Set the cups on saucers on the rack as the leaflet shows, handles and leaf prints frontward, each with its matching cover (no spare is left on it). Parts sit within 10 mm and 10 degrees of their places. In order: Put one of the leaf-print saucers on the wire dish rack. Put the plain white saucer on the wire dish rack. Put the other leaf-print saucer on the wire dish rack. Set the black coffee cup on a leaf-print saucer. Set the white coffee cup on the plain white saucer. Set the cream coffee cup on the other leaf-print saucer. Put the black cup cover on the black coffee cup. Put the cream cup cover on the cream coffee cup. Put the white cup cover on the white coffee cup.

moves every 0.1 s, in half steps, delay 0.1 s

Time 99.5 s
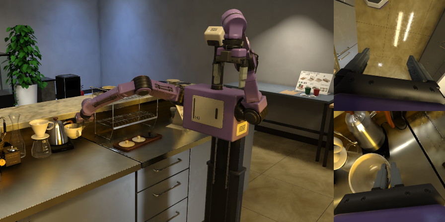C515 R372647714460576551583507555011e469571667 L556547540500600500574500432094e586531608

R513382597500498500500e513418552
R513384597500496500500e514422555
R515384597
R513384598
R513384597500498500500
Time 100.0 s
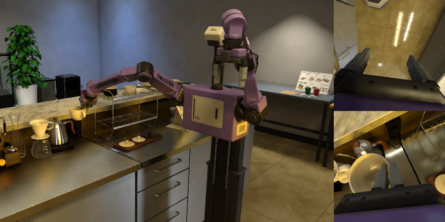C515 R374624733459577550582507557011e471555678 L556547540500600500574500432094e586531608

R513384597500498500500
R513382597500496500500
R515382597
R513384597e516462570
R514388601500498500500e514468569
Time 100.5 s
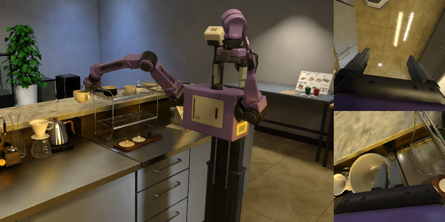C515 R377602751459577549581506559011e475543692 L556547540500600500574500432094e586531608

R515398605500498500500
R516418614
R517442619502498501500
R515466605
R509482583501498503500
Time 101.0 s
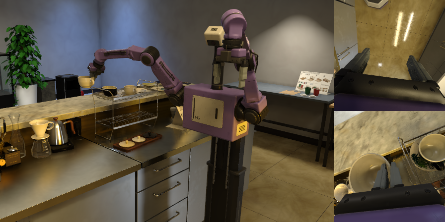C515 R379585770459577548580506560011e476538707 L556547540500600500574500432094e586531608

R507490550
hold
hold
hold
hold
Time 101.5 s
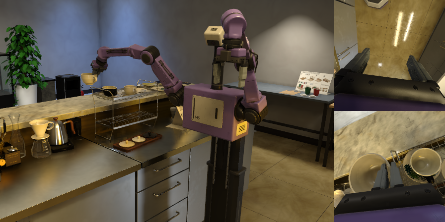C515 R381582783458577548579506561011e476537714 L556547540500600500574500432094e586531608

hold
hold
B495500500
B486500500
B476500500
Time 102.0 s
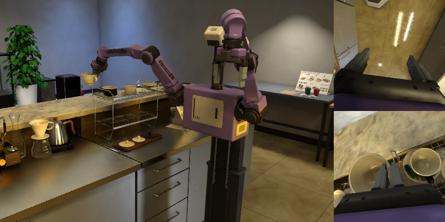C515 R381582783458577548579505560011e477537714 L556547540500600500574500432094e587531609

B467500500
B458500500
B450500500
B443500500
B437500499
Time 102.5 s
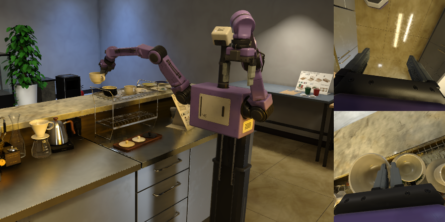C515 R394582797458577548579505560011e489537728 L569547554500600500574500432094e599531622

B433500499
B430500500
B428500500
B428500500
B430500499
